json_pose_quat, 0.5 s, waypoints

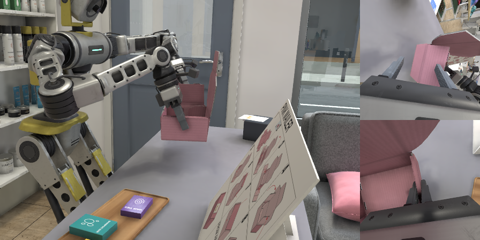R 501 -230 129, 40 5 -92, 19 -98 3, 8. L 445 45 176, 49 -55 -67, 15 -70 69, 80. Base. Camera 705 -1183 392, -22 94 -25, 97 23 3
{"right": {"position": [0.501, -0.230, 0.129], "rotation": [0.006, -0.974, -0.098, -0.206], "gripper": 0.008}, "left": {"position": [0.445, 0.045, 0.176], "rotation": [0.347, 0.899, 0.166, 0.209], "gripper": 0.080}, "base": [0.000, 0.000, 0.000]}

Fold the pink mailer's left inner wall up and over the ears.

{"right": {"position": [0.500, -0.231, 0.130], "rotation": [0.008, -0.973, -0.099, -0.206], "gripper": 0.005}, "left": {"position": [0.459, -0.019, 0.162], "rotation": [0.354, 0.896, 0.169, 0.207], "gripper": 0.079}, "base": [0.000, 0.000, -0.001]}
